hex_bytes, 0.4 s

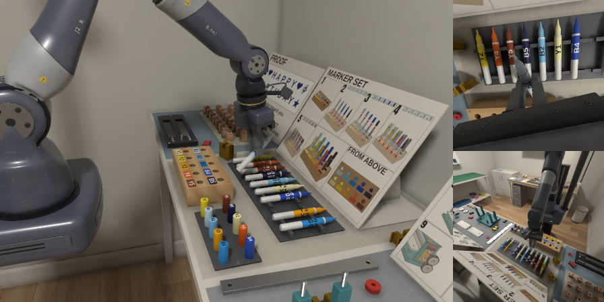R 81 341 780, 13 99 9, 47 2 -88, 14. Base. Camera 441, 1 41 91, 100 -2 0

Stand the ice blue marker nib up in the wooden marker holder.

7685236D682DB976FAFFF800800800
